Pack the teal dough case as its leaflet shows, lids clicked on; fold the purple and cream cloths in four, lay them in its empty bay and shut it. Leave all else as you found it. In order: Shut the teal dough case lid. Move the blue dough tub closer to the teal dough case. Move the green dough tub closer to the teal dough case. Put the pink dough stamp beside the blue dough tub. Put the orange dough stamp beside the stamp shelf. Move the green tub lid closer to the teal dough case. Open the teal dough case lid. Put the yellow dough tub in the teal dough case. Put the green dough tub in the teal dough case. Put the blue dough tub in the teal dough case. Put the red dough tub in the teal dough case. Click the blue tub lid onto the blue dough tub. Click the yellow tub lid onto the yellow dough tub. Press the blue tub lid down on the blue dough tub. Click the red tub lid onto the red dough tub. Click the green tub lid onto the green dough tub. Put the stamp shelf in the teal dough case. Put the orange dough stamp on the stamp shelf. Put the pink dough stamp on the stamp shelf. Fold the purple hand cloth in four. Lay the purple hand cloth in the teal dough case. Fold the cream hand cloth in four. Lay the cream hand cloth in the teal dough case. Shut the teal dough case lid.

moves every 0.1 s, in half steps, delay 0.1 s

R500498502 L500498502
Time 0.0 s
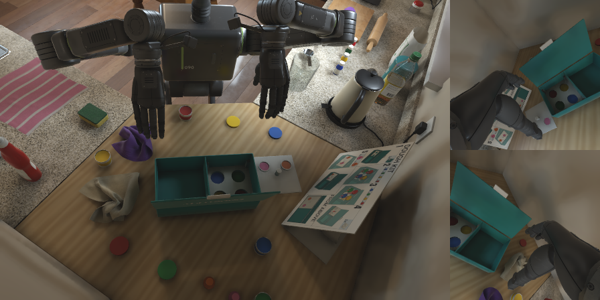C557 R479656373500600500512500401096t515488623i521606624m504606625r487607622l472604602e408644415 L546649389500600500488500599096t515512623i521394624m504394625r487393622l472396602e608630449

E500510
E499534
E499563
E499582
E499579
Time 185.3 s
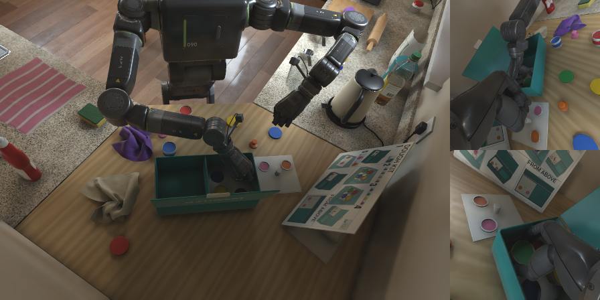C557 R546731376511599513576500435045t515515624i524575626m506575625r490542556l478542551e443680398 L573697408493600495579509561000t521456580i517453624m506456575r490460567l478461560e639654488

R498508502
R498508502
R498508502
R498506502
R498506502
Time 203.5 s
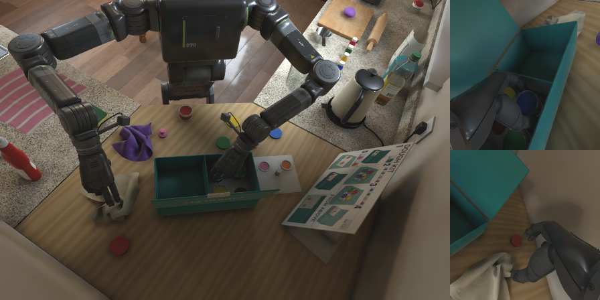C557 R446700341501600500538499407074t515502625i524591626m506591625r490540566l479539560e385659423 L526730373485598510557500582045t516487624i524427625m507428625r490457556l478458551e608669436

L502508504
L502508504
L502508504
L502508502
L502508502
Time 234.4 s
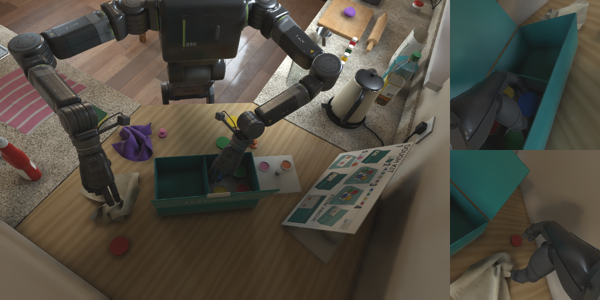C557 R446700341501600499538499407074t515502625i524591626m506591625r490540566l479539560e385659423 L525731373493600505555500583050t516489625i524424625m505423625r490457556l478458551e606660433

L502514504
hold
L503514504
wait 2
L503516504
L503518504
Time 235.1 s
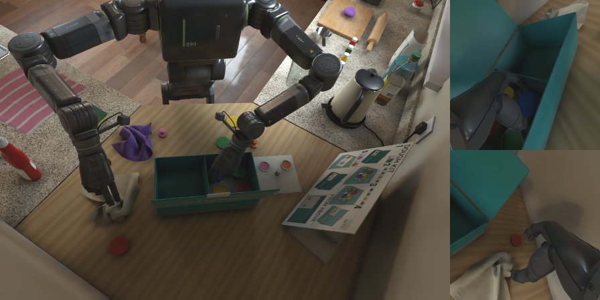C557 R445700341501600499538499407074t515502625i524591626m506591625r490540566l479539560e385659423 L525731373493600505555500583050t516489625i524424625m505423625r490457556l478458551e606660433

L503522504
L503522504
hold
L503518504
Lt501466492i498517496
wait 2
L503514504t501471495i498514498m501511498l500500499
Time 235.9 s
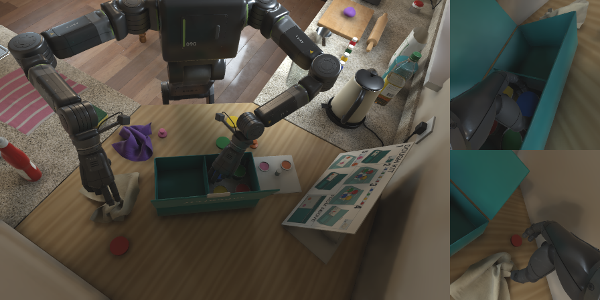C557 R445700342501600499538499407074t515502625i524591626m506591625r490540566l479539560e385659423 L525732373492600504555501583049t515489624i524425625m505424625r490457556l478458551e606661433

L503508504t500477497i498510498m501508499e498494498
L505502505
L503498504
hold
hold
hold
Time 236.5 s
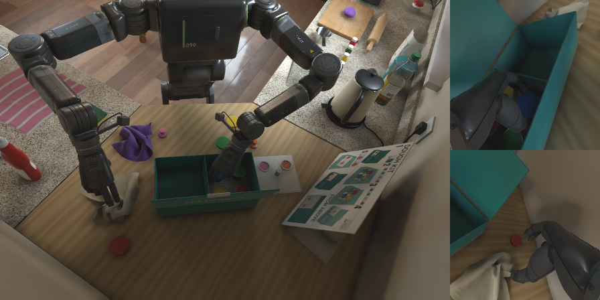C557 R445700341501600500538499407074t515502625i524591626m506591625r490540566l479539560e385659423 L525731374493600505555500583051t514489624i524424625m506423625r490457556l478458550e606659432

hold
L504500502
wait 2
L504498502
L504494502
L504492502
L502490502t502477497i498512498m500510498
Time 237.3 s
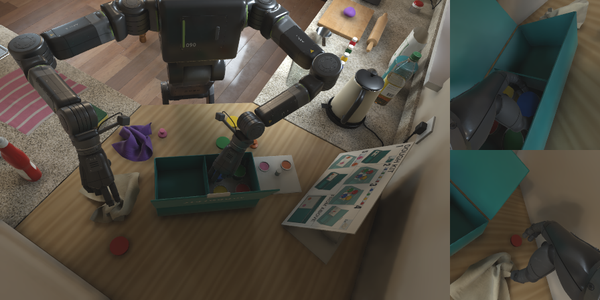C557 R445700341501600500538499407074t515502625i524591626m506591625r490540566l479539560e385659423 L526731374493600505555499583051t514489624i524424625m506423626r490457556l478458550e606659432

L502488504
L500486504
hold
hold
L502498502
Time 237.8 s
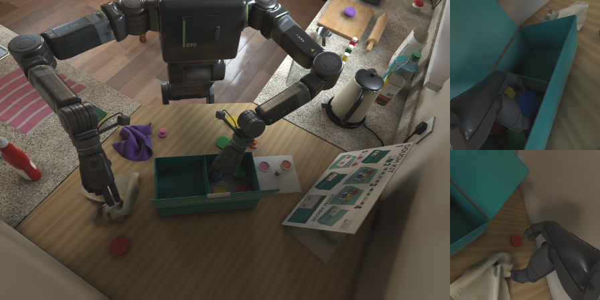C557 R446700341501600499538499407074t515502625i524591626m506591625r490540566l479539560e385659424 L525729374493600505555499583051t514489624i524424625m506423626r490457556l478458550e606658433

hold
hold
hold
L502492502
L502488502
L502484502
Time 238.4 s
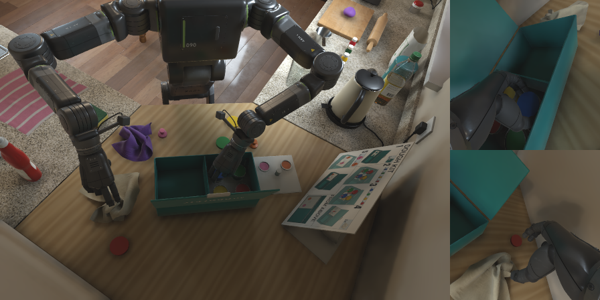C557 R445700341501600500538499407074t515502625i524591626m506591625r490540566l479539560e385659424 L526729374493600505555499583051t514489624i524424625m506423626r490457556l478458550e606658433

L502484502
L502484502
L502486502
L502490502t503477497
hold
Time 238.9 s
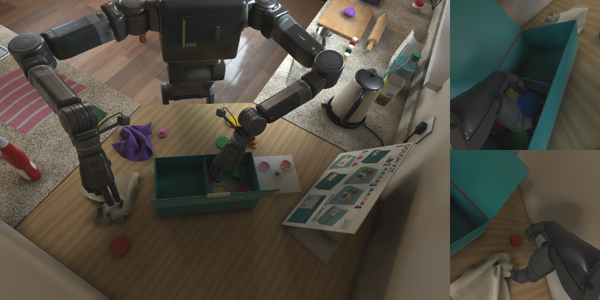C557 R445700341501600500538499407074t515502625i524591626m506591625r490540566l479539560e385659424 L526726374493600505555499583051t514489624i524424625m506423626r490457556l478458550e607656433

hold
hold
hold
L500502504
L500506504
L500510504
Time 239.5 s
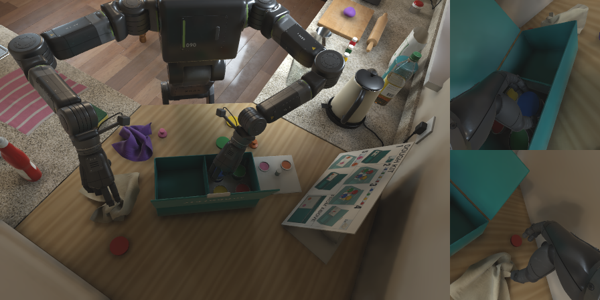C557 R446700341501600500538499407074t515502625i524591626m506591625r490540566l479539560e385659424 L525726374493600505555499583051t516489625i524424625m506423626r490457556l478458550e607656433

L502510502
L502510502
L502510502
L502510502
L502510502
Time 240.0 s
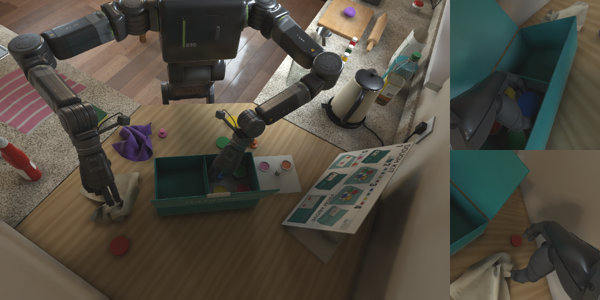C557 R446700341501600500538499407074t515502625i524591626m506591625r490540566l479539560e385659424 L525729374493600505555499583051t516489625i524423625m506423626r490457556l478458550e606658433

L502510502
L502508504
L502504504
hold
L502500502t500477497m501510497
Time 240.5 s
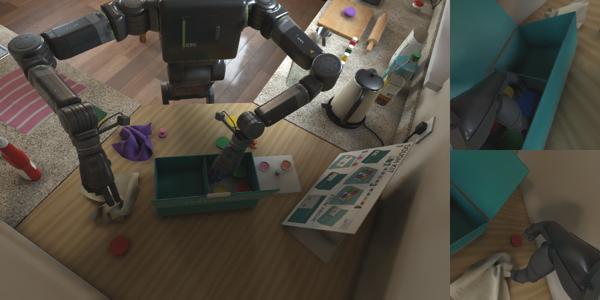C557 R445700341501600499538499407074t515502625i524591626m506591625r490540566l479539560e385659424 L525731374493600505555500583051t516489625i524423625m506423626r490457556l478458550e606660433

hold
hold
L503500504t500488499i499506499m500505499
L505498507t501500500i500499500m499500500
Lt500501500i500499500m500499500
Lt500502500i500499500m500499500
